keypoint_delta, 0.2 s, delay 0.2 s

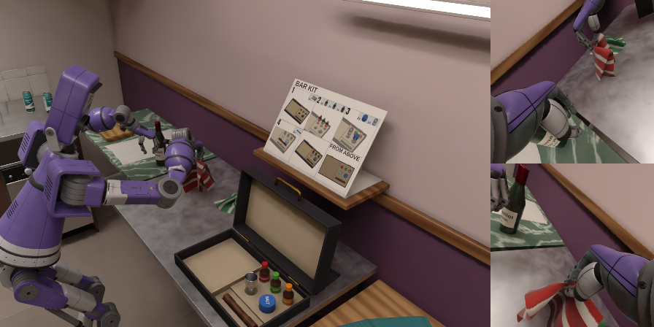R -234 920 1698, 7 99 10, 32 -12 94, 0, tips 14 33 125, 22 46 124, 4 50 125, -12 47 122. L -471 930 1816, 0 100 -1, -98 0 -20, 25, tips 15 -27 125, 21 -67 125, 4 -67 125, -13 -67 122. Base. Camera 1077, 0 48 88, 100 0 0

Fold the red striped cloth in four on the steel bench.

R513498496510498514515497501t503525491i497488495m500494497r500500500 L500500500496500499505500501t500500500m500500500r500501500 B500500500
